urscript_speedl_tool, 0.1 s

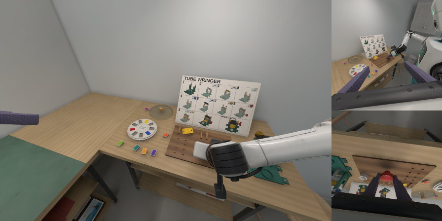R 181 426 284, 19 79 58, -95 -1 32, 46. L -277 147 134, 86 38 35, 45 -25 -85, 128. Base. Camera 489, 0 58 81, 100 0 0

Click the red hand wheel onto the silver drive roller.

speedl(in_tool([-0.085, -0.154, -0.070, 0.13, 0.55, 0.42]), a=5) # right
rq_move(182) # right
speedl(in_tool([0.000, 0.000, 0.000, 0.00, 0.00, 0.00]), a=5) # left
rq_move(0) # left
set_base([0.000, 0.000, 0.00])
